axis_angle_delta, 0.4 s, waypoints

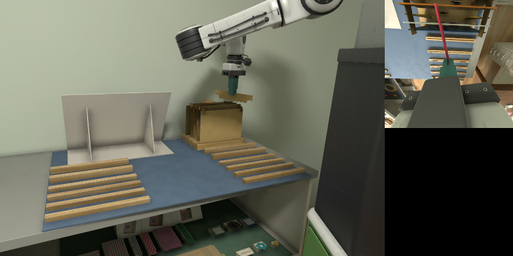R 679 176 271, -1 0 -100, 63 -77 -1, 1. Base. Camera -505 316 427, 96 2 -26, 3 -100 3

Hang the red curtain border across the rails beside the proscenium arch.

position: 7.1 3.9 0.2; rotation: 0.01 -0.02 1.00 34.2; gripper: 0.0
base: 0.0 0.0 0.0
